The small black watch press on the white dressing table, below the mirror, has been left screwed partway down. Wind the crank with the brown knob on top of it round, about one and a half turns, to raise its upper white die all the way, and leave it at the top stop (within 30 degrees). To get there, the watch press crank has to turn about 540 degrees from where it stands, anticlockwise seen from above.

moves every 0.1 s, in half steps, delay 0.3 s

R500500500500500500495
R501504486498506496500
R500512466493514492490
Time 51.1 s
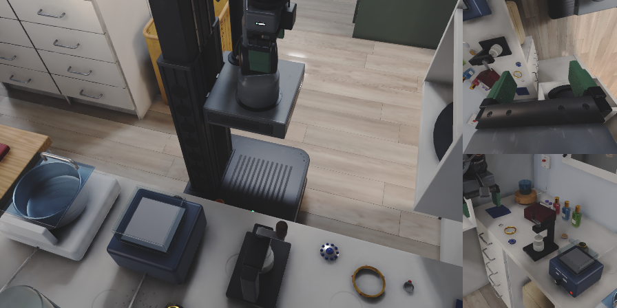C554 R510629404500600500532500595094e509623477

R499522438489522489500
R500528414485526485488
R499534402485530483500
R499536398485530483495
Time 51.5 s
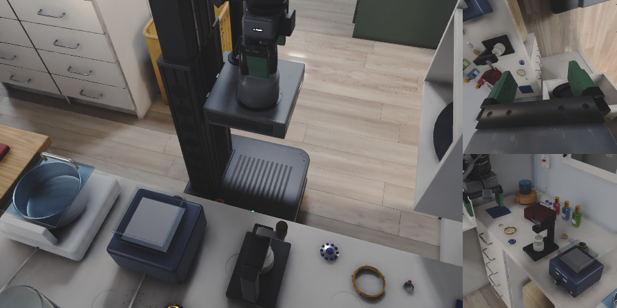C554 R510631399503600497539502592087e508623475

R499538400483530483500
R501540400483530483495
R503542402483530483500
R503544400483530483495
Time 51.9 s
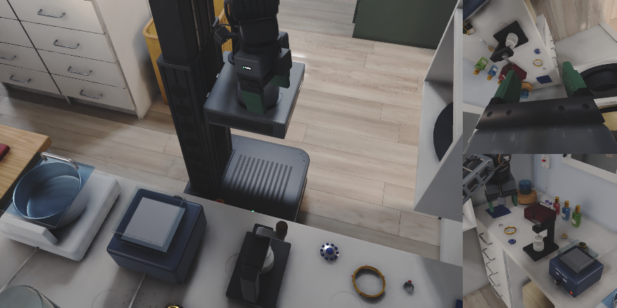C554 R510638378513598484558506581075e507626464

R503546404483532483500
R505550405483532483495
R507554409483530483500
R510560411485530483500
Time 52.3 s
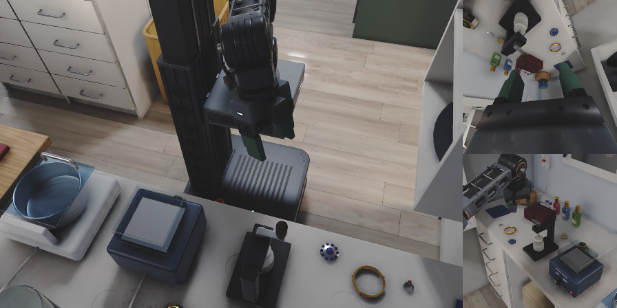C554 R510648357519593468576506565065e506631453

R513560425485526483500
R514556441487520487500
R513548459491514493500
R512540471496508496500
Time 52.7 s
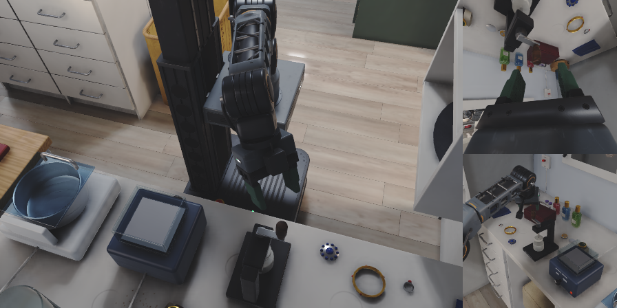C554 R511660338522586454589502546060e506636444

R509526483
R503514492
R502506496
hold
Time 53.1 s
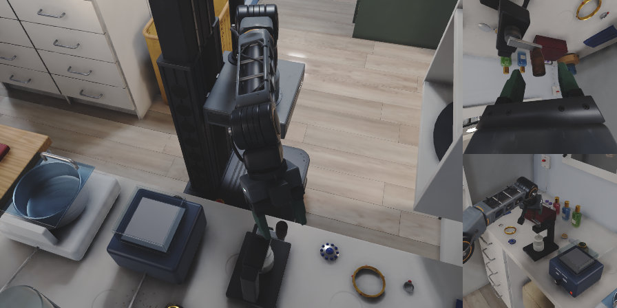C554 R514670329521582447593500537060e506639440

hold
R500500500500500500484
R502510496
R502518494500500500468
R504520494
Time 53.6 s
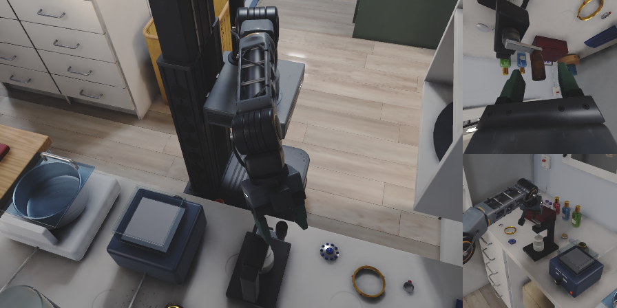C554 R514671329521582447593500537060e507640439

R502514496
hold
hold
R500498500500500500491
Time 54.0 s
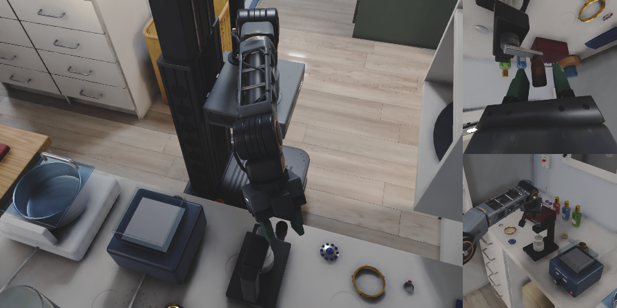C554 R514674328521582447593500537039e507641439

hold
R500500502
R503500508
R503500520500500500496
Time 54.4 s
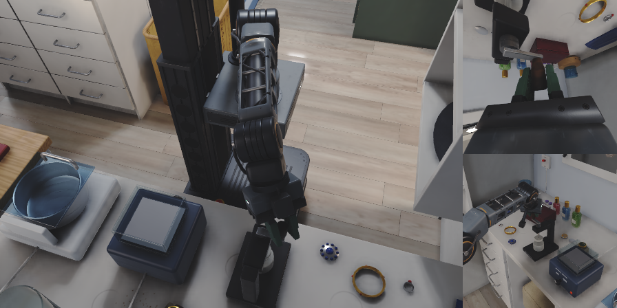C554 R514675327521582447593500538022e507641438

R500500534
R495500544
R482500551
R470500554502502500507
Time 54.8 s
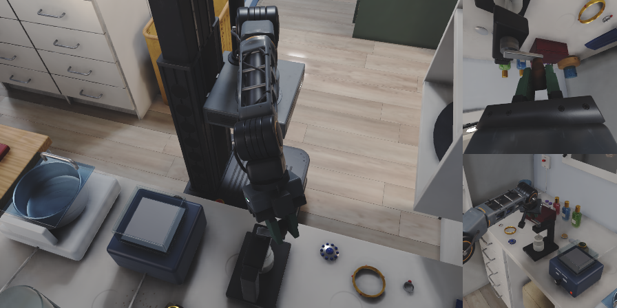C554 R515675329522582447593500538022e507639440

R457500547
R451500538
R447500522
R446500506
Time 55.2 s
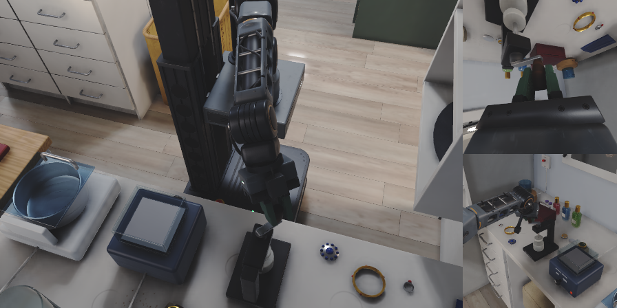C554 R512675339522582447593500538022e506632450

R449500486
R455500467498500500506
R468500450
R482500441
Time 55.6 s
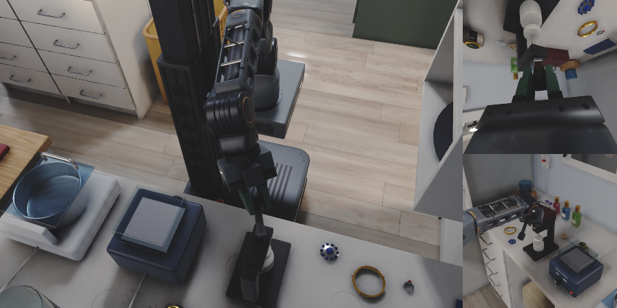C554 R501675344522582447593499537022e503631454

R499500438
R513500435
R528500440
R540500449
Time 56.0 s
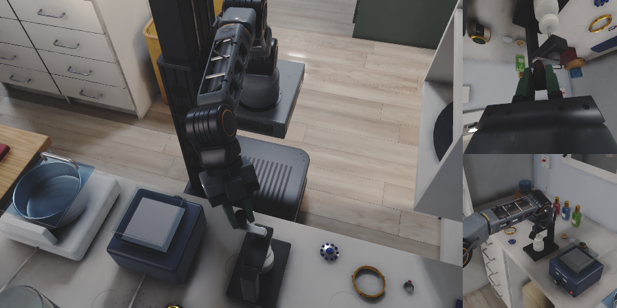C554 R494675335522582447593499538022e500637445

R547500460
R552500472498502500500
R553502488
R552502504
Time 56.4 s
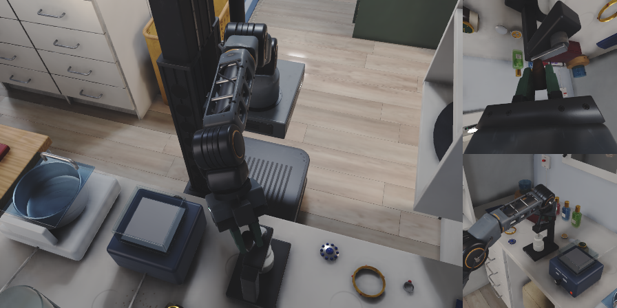C554 R499675323522582448592499538022e500647432

R546502525
R539502543
R524500560
R509500566
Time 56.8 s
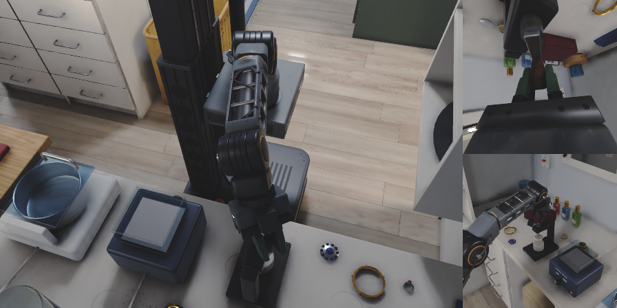C554 R509675321521582446593500537022e504648431

R489500565
R475500564
R462500555
R455500543
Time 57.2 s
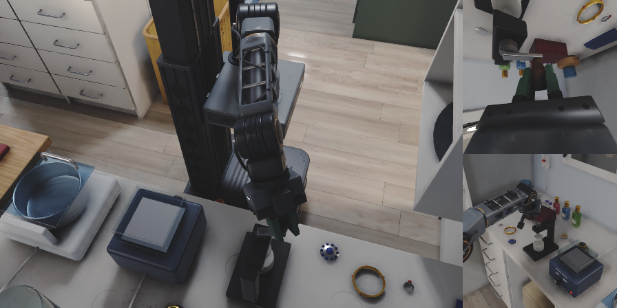C554 R515675331522581446593500538022e507637443

R450500530
R449498516
R450498502
R459498489
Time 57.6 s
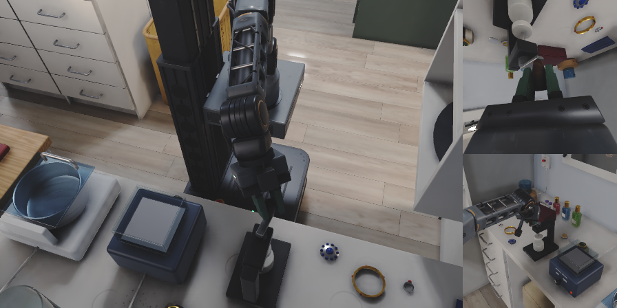C554 R508675342522581446593500537022e505631453

R466498480
R478498478
R486500479
R491500485
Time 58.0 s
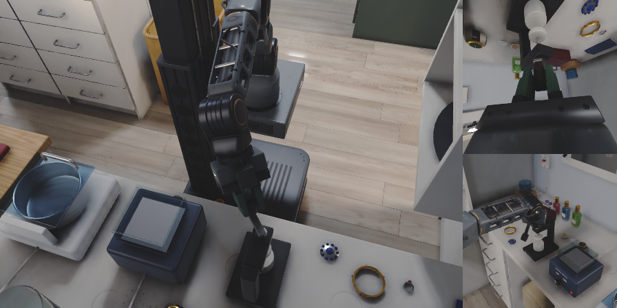C554 R499675342522582447593499538022e502631452

hold
hold
R498500496
hold
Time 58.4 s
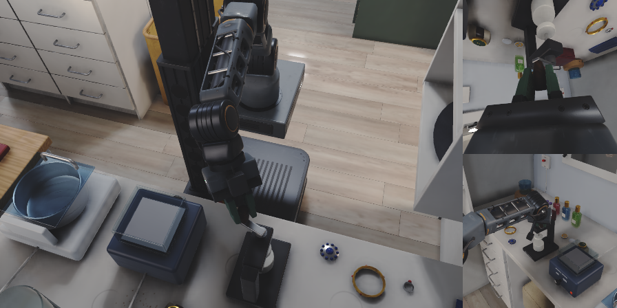C554 R495675339522582447593499538022e500634449

hold
hold
hold
R498500494
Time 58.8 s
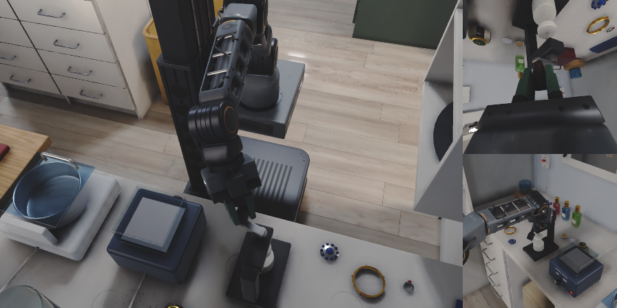C554 R495675338522582447593499538022e500634448

R495500490
R495500488
R495500488
R497500488
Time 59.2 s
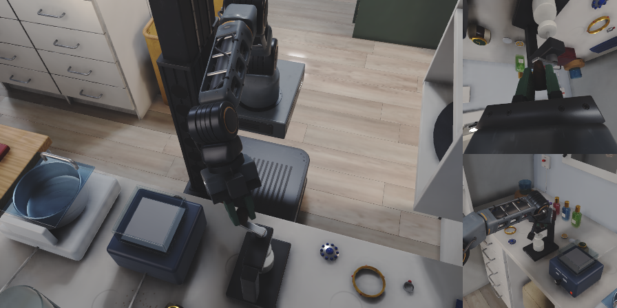C554 R495675338522582447593500538022e500634448

R497500486
R497500486
R500500500500500500500
R498500500
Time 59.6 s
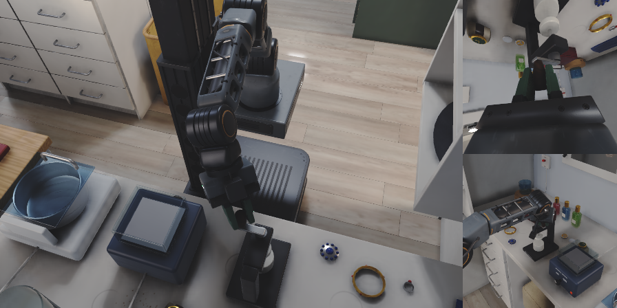C554 R494675336522582447593499538022e500636446

hold
hold
hold
hold
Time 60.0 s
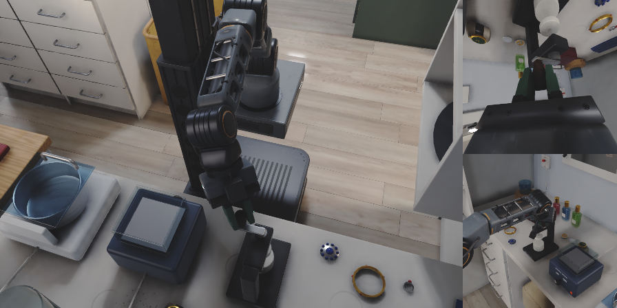C554 R494675336522582447593500538022e500636446

R498500500498502500510
hold
hold
hold
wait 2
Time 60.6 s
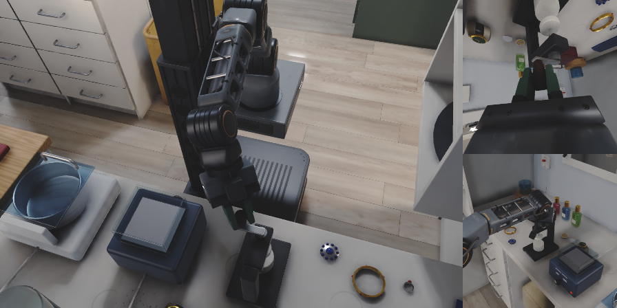C554 R494675336522582446593500537027e500636446

R500496502500500500540
R497484508500500500540
R493466515500500500540
R492446523500500500540
R490432529500500500536
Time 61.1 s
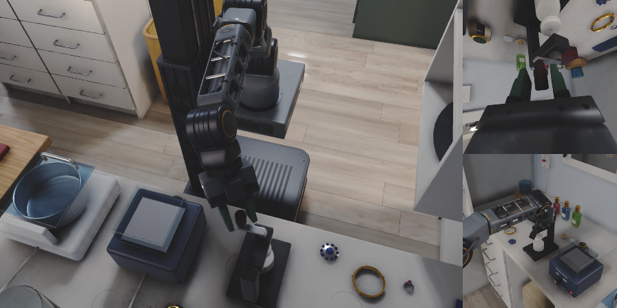C554 R494675336522582446593500537040e500635446

R486422533
R484424533
R488438527
R493458517
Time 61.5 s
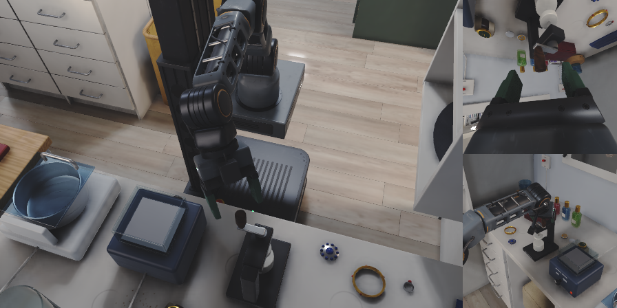C554 R492664341521582446593500537076e500633450

R496480506
hold
hold
hold
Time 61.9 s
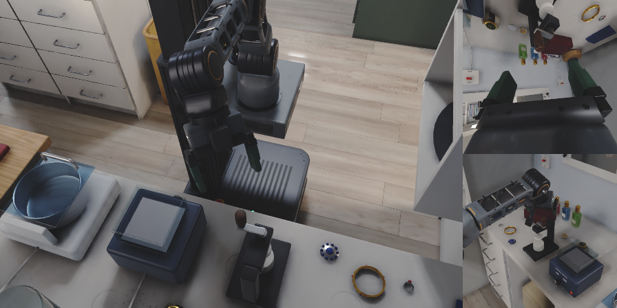C554 R490651346521582446593500537094e499632453

hold
hold
hold
hold
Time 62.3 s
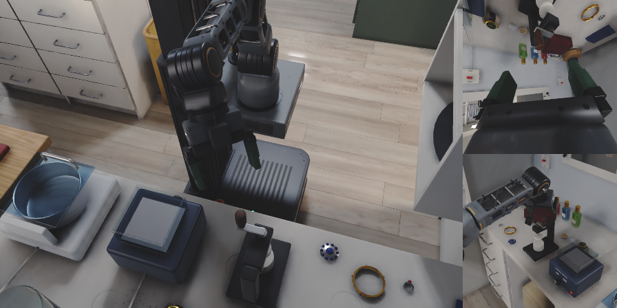C554 R490650346522582446593500537094e499632453

hold
hold
hold
hold
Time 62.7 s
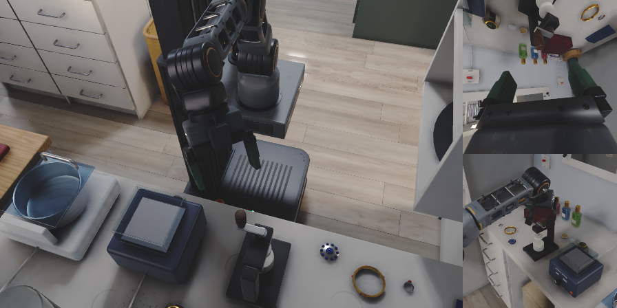C554 R490650346522582446593500537094e499632453

done
